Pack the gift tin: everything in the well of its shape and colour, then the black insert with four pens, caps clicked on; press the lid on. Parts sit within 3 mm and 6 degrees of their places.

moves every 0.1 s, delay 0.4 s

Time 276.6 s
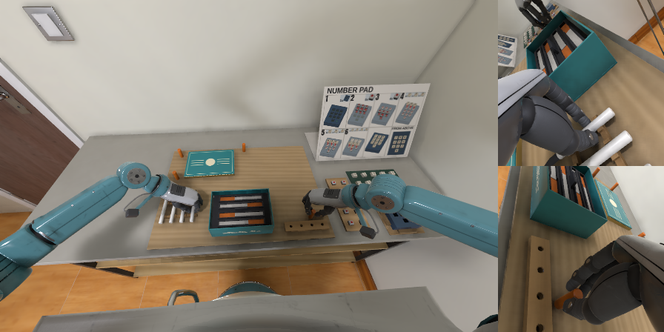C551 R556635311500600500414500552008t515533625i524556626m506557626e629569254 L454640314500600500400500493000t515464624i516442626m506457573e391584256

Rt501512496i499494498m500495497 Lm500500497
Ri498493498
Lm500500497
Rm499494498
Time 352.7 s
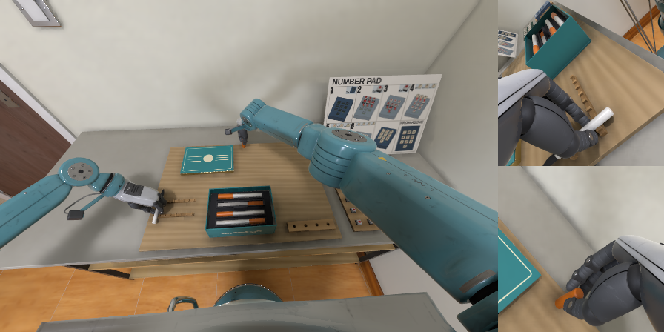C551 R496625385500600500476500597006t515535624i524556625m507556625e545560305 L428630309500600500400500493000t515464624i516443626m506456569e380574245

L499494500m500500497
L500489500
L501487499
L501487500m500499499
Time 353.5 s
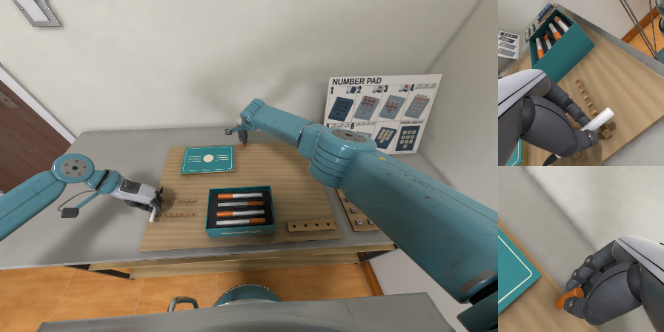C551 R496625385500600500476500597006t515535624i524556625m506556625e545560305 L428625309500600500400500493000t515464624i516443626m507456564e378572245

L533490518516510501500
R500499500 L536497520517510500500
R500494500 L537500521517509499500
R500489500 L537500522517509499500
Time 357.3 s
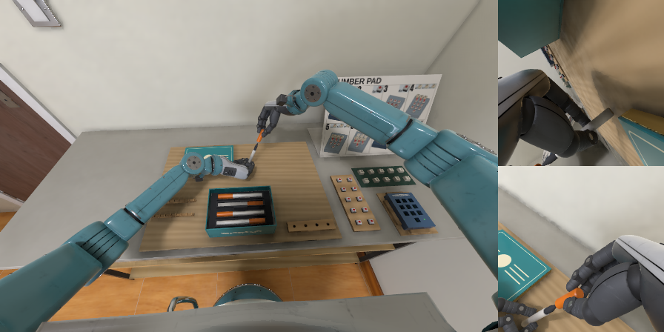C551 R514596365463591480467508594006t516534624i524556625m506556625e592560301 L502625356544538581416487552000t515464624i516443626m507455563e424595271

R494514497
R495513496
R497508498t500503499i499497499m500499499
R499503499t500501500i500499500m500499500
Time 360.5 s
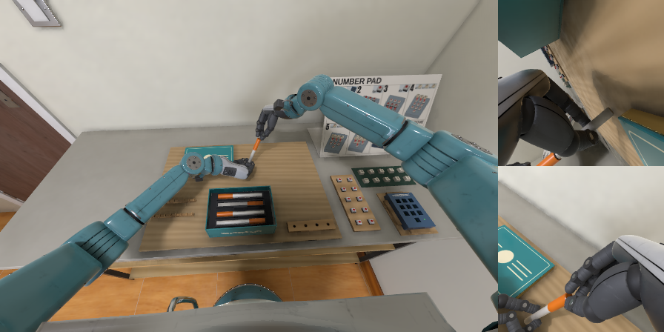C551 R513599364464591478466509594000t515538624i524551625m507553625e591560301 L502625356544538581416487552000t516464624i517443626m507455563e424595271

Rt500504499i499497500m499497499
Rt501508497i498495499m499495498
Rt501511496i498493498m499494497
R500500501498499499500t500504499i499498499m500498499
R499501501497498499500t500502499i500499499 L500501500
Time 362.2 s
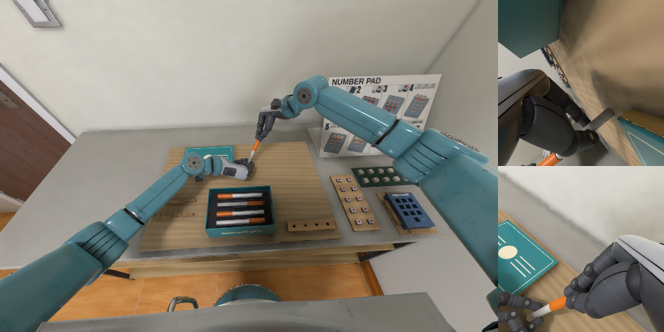C551 R511601365466590473464514592000t515540624i523547624m506547623e587560303 L502626356544538581416487552001t516465625i517444625m507455563e424596271

R506486504
R508481505501500500500t502512496i500501500m499497499
R511488500502497499500t501506498i501505501m500502500
R515496493503493499500t501495500i501512502m500512501 L499499500500501500500
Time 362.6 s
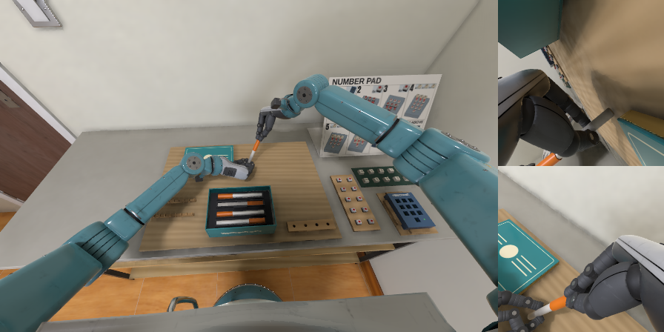C551 R512600364467590472464515592000t515540624i523546624m507548624e588560303 L502626356544538581416487552000t516465624i516444625m507455563e424596271

R521499487505489498500t501487501i502519502m501518502 L498494498498502502500
R526500484506486498500t500486501i501517501m501516501e527498488 L498487495495504503500
R529500482506484498500i500513499m500510500 L496483490491507505500
R530500481506484498500t500495500 L494482487488509507500
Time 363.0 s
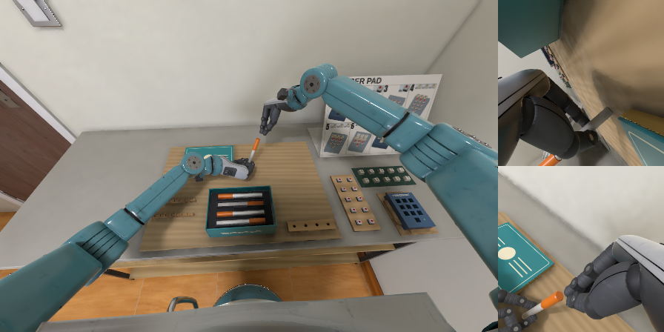C551 R517595364469591473459513590000t515541624i523549625m506551624e591558302 L502625356545538581416487553000t516464624i516443625m507455563e424595271

R530500481507484498500i500502499m499501500 L494481486487511508500
R530500481507483498500 L494481486487511509500
R530500481507483499500 L495480486487511509500
R530500480507484500500 L495481485487511510500
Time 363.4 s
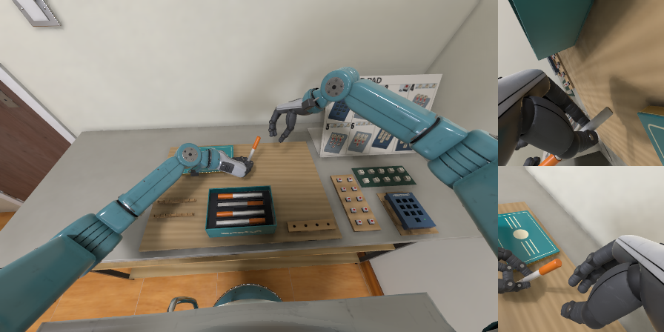C551 R529595357477594476441506580025t515527625i524567626m507567625e603557296 L501619351548550571422488561000t516464624i516443625m507455563e420590275

R531500480507484500500 L495482485487511510500
R531500481507484500500 L495484484487511511500
R531500481507484500500 L494489483488511511500
R531500481507483501500 L493494481489511512500
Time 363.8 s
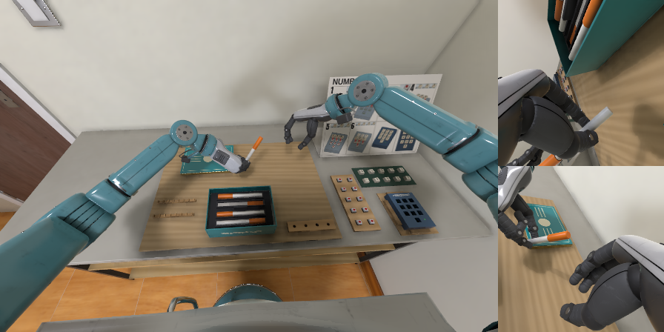C551 R542595349484597483423499564026t515526625i524567625m506567625e614557287 L498612344550569552434491575000t516464624i516443625m507455563e419581283

R531500481506483502500 L494497479489511512500
R531500481506483502500 L494498479490511512500
R531501481507484503500 L494500479490511513500
R531501481507484503500 L494499478490511513500
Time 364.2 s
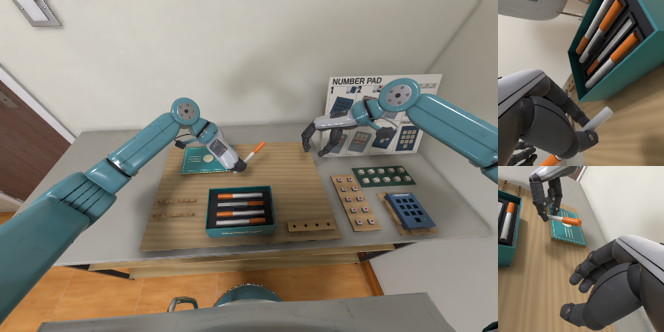C551 R556595341486599490410492544026t515526625i524567625m506567625e623556278 L495607336545584532448496585000t516464624i516443625m507455563e422574289

R529504482506484503500 L494499478491511514500
R526508485505485503500 L495500478492511514500e509486508
R519510489504488502500 L495500479492511514500e507480509
R512510492503492501500 L494501479492510514500e509480509
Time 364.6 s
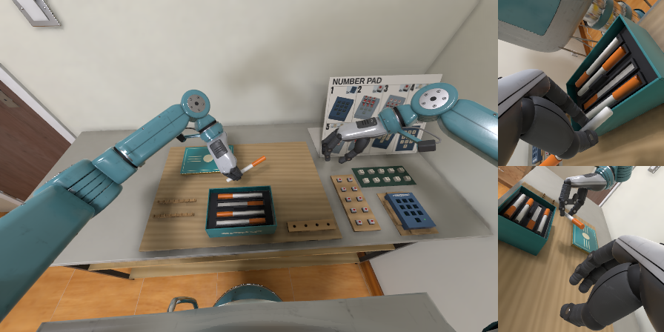C551 R569595333484599497403485520026t515526625i524567625m506567625e629554268 L492607326532594512463501593000t516464624i516443625m507455563e426570293

R506506496501496501500 L495506481493510514500e512485508
L496510484494510513500e515489506
L498512488495508510500e514494504
L498510492497505507500e511496502
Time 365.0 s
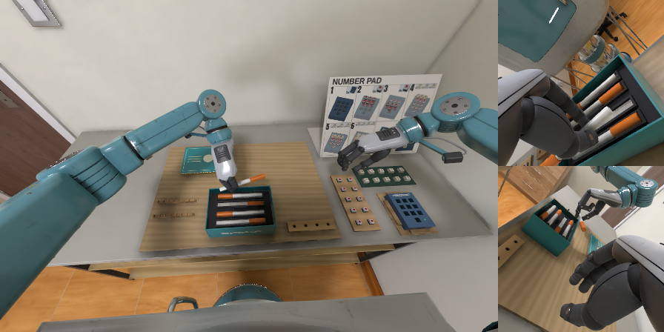C551 R577599328480598500402480501026t515526625i524567625m506567625e631554264 L489608316513599497477506597000t516464624i516443625m507455563e430563296

L499506496e506499501
Le502499501
R500501500
L500500500500500500500
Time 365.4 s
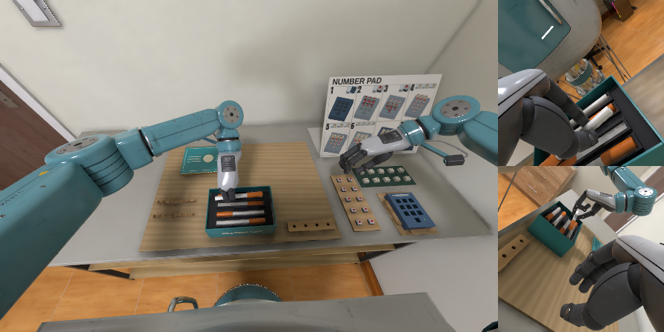C551 R578599328480598500402480500026t515526625i524567625m506567625e631554264 L487612311496599490487510599000t516464624i516443625m507455563e435560298

L500501500
L501504500500502500500
L502506499500503499500e505499502
L502508499499503499500e504497501
L500509500500503499500e504498501
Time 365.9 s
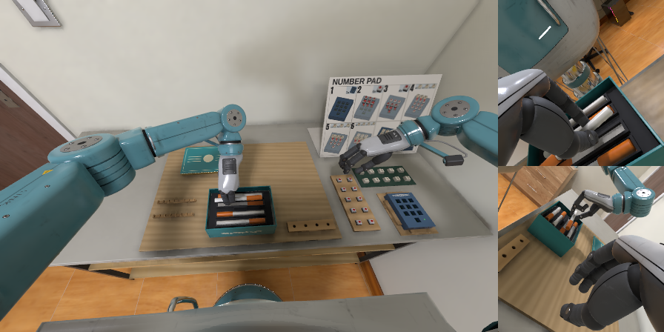C551 R578599328480598500402480500026t515526625i524567625m506567625e631554264 L487612310496599489488510599000t516464624i516443625m507455563e435560298

L500509500e503501500
L500508500
L500505500
L500502500t500489497i502511496
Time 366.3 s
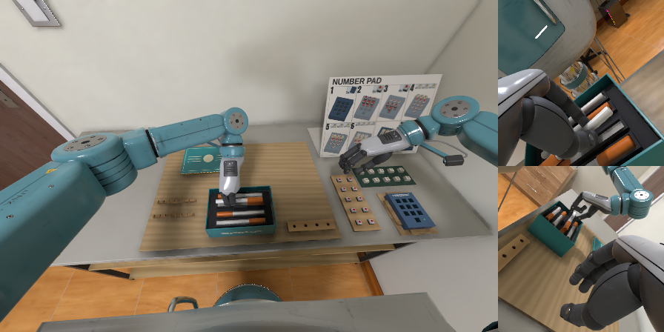C551 R578599328480598500402480501026t515526625i524567625m506567625e631554264 L488615310496599489492511599000t516464624i516443625m507455563e437559299

hold
hold
L501502500499500501500
L502502500
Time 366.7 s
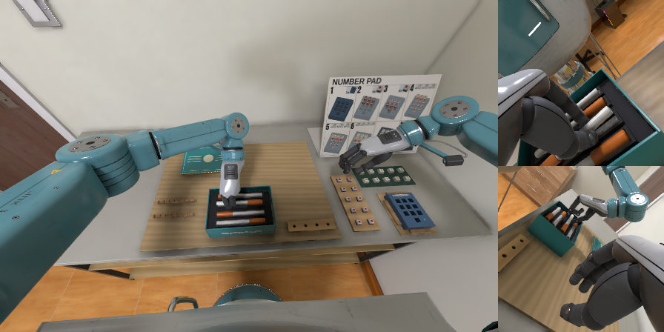C551 R578600328480598500402480501026t515526625i524567625m506567625e631554264 L488618310497599490493510599000t516464623i516443625m507455563e438560299

L503502500500500502500
Lt499492498i501509497
Lt500497499i501503499
L501502500t500501500i500499500
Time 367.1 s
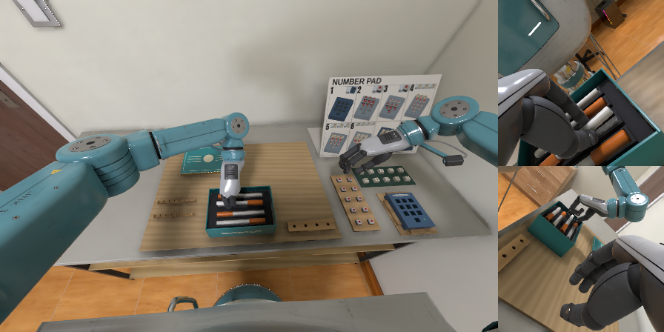C551 R578600328480598500402480501026t515526625i524567625m506567625e631554264 L488618310496599489493511599000t516464624i516443625m507455563e439560299

Lt500502500i500499500
Li500499500
L500502500t499504500i500499499
hold
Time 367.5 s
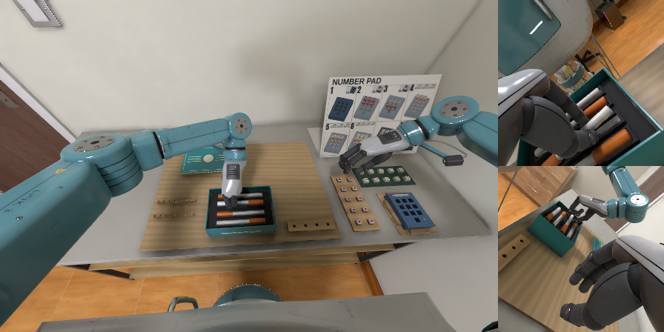C551 R578600328480598500402480500026t515526625i524567625m506567625e631554264 L489618310494599489493510599000t516464624i516442626m507455563e440560299

hold
Lt498505501
hold
Lt498505501
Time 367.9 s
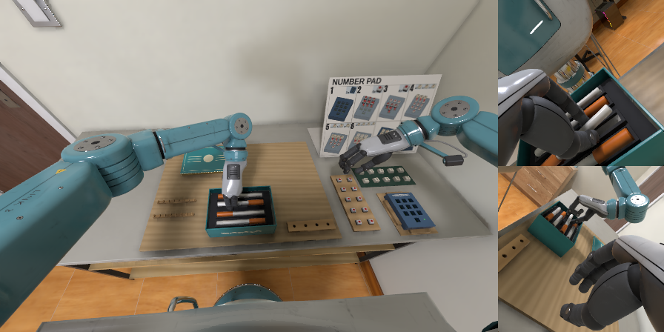C551 R578600328480598500402480501026t515526625i524567625m506567625e631554264 L489618310494599489493510599002t517465623i516440625m507455563e440560299

Lt498506501
hold
Lt498506502
Lt499502501i499499500m500500502
